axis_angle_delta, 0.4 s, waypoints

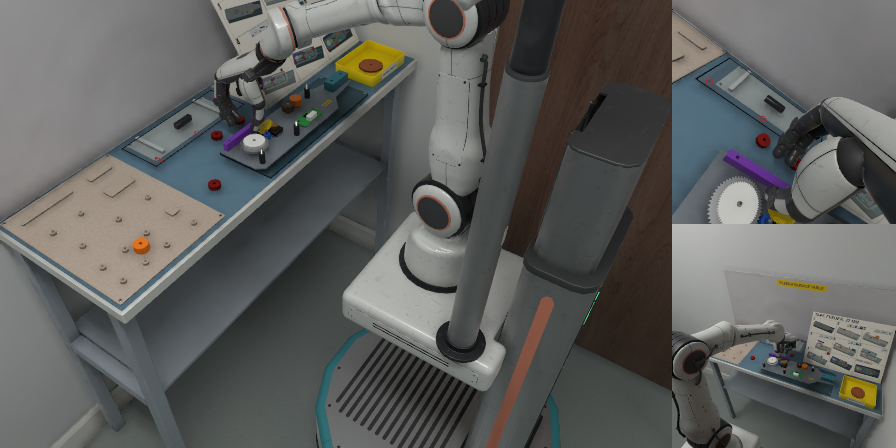R 601 -36 49, 0 0 -100, 100 -1 0, 40, tips 21 36 177, 34 97 178, 9 97 178, -14 57 94, -30 55 85. Base. Camera -232 810 872, 40 -59 -70, -83 -56 0

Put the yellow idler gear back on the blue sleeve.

position: 0.0 -0.6 -0.9; rotation: -0.74 -0.67 -0.07 0.5; gripper: 4.1; thumb: 0.0 0.0 0.0; middle: 0.0 0.0 0.0; ring: 0.0 0.0 0.0; little: 0.0 0.0 -0.1
base: 0.0 0.0 0.0
